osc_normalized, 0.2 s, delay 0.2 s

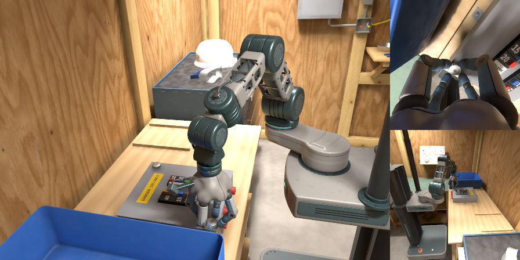R 361 315 93, 0 0 -100, -15 -99 0, 31, tips 0 -25 156, 25 0 157, 0 26 157, -25 0 156. Base. Camera 202 931 704, 26 -84 -47, -96 -26 -6

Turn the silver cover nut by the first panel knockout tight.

[0.001, 0.002, 0.000, -0.001, 0.000, 0.539, 0.56, 0.000, 0.000, 0.000, 0.000, 0.000, 0.000, 0.000, 0.006, 0.007, 0.000, 0.000, 0.000, 0.000, 0.000, 0.000]
